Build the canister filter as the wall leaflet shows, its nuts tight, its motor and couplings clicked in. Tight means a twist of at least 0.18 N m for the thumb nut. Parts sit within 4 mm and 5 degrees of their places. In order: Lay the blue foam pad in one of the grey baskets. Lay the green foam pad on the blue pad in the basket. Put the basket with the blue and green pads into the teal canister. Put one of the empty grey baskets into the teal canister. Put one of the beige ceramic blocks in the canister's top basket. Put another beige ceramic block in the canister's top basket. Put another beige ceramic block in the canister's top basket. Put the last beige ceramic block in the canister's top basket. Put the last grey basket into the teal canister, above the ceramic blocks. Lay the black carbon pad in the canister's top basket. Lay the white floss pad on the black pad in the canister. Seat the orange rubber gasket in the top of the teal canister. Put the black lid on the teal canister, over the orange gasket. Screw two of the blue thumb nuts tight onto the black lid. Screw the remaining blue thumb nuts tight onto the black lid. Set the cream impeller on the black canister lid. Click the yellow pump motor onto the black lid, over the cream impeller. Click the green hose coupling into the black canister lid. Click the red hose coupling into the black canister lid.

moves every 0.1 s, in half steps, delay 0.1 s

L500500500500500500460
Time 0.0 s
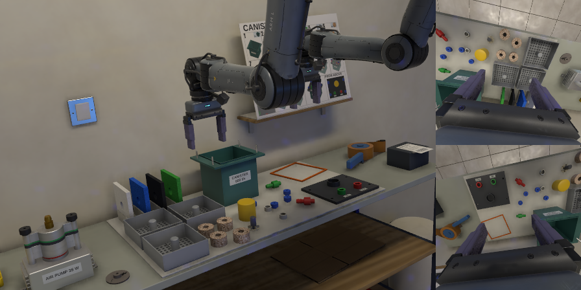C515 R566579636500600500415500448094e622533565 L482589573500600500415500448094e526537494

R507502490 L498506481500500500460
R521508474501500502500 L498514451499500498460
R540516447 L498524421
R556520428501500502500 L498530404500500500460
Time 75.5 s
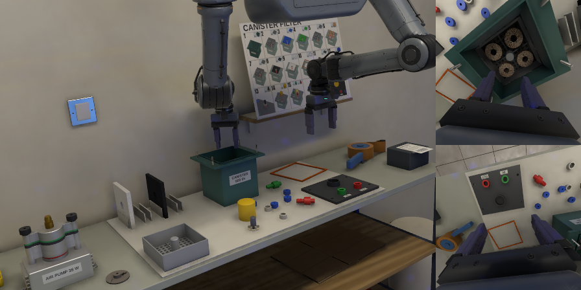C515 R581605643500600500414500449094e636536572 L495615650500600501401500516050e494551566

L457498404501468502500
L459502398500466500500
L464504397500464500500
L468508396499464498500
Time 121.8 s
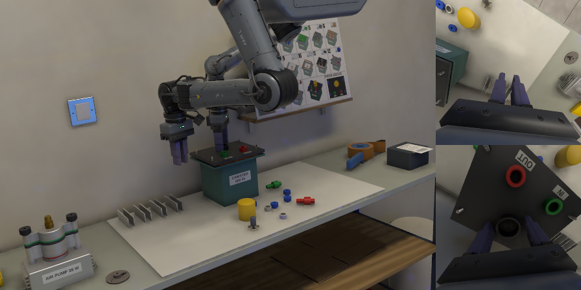C515 R492613653499600501477501403066e557512667 L460605585500600501431500428016e528544524

R500406503e505454536
R498394501e495432539
R500398500e488416537
R502422499e488426527
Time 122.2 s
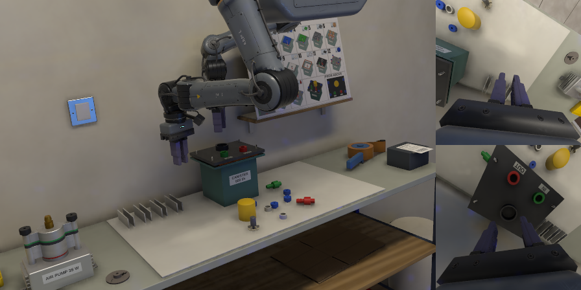C515 R492595653499600501476501403044e558503674 L460605585500600501431500428016e528544524

R500448500e492446516
R502476499e495472506
hold
hold
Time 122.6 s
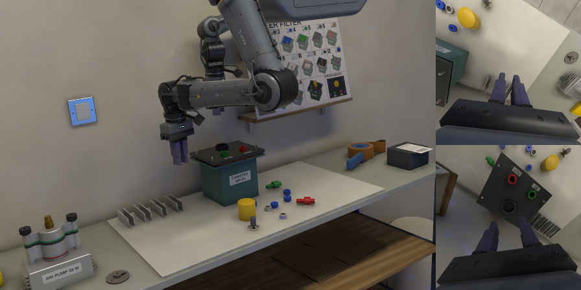C515 R492583653499600501476501403044e556490678 L460605585500600501431500428016e528544524

hold
hold
R498500497498498501500
R494502489497496502500
R490506477495496504500
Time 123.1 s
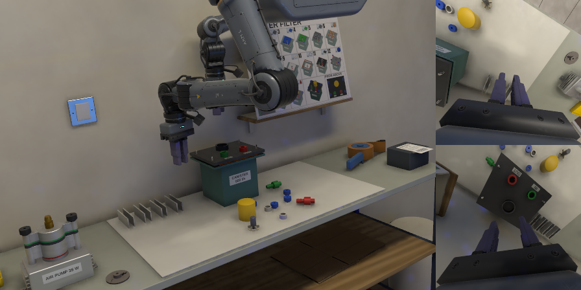C515 R492583652499600500477500403044e556491678 L460605585500600501431500428016e528544524

R483510465493494508500e506524495
R479512456491492512500e512538493
R477512447489490516500e517546492
R471510439489490519500e517548489
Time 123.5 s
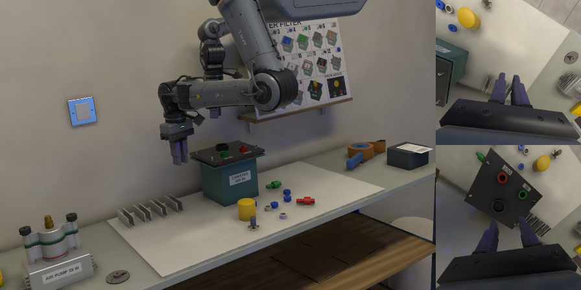C515 R488585645494600495482494402044e557496677 L460605585500600501431500428016e528544524

R469508433489490521500e519552485
R465502431485492524500e524558482
R463498432487494525500e529564478
R461494436488498527500e531566474
